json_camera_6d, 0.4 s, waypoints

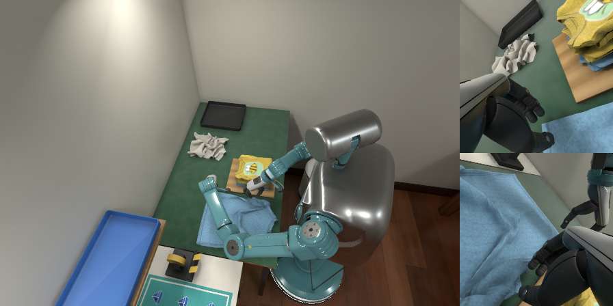R 123 211 1279, 5 62 78, -99 10 -1, 26, tips 15 26 124, 21 67 125, 4 67 125. L -81 191 1308, 6 65 76, 12 75 -65, 26, tips 15 -26 125, 21 -67 125, 5 -68 125. Base. Camera 1195, -5 -62 -78
{"right": {"position": [0.123, 0.211, 1.279], "rotation": [0.087, 0.780, -0.620, -0.995, 0.100, -0.015], "gripper": 0.026, "thumb": [0.015, 0.026, 0.124], "index": [0.021, 0.067, 0.125], "middle": [0.004, 0.067, 0.125]}, "left": {"position": [-0.081, 0.191, 1.308], "rotation": [0.991, -0.130, 0.039, 0.124, 0.752, -0.647], "gripper": 0.026, "thumb": [0.015, -0.026, 0.125], "index": [0.021, -0.067, 0.125], "middle": [0.005, -0.068, 0.125]}, "base": [0.000, 0.000, 0.000]}

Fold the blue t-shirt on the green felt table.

{"right": {"position": [0.127, 0.234, 1.307], "rotation": [-0.004, 0.785, -0.619, -0.999, 0.029, 0.043], "gripper": 0.026, "thumb": [0.015, 0.026, 0.124], "index": [0.021, 0.067, 0.125], "middle": [0.004, 0.067, 0.125]}, "left": {"position": [-0.080, 0.211, 1.345], "rotation": [0.995, -0.096, 0.010, 0.080, 0.757, -0.649], "gripper": 0.026, "thumb": [0.015, -0.027, 0.124], "index": [0.021, -0.067, 0.125], "middle": [0.005, -0.068, 0.125]}, "base": [0.000, 0.000, 0.000]}
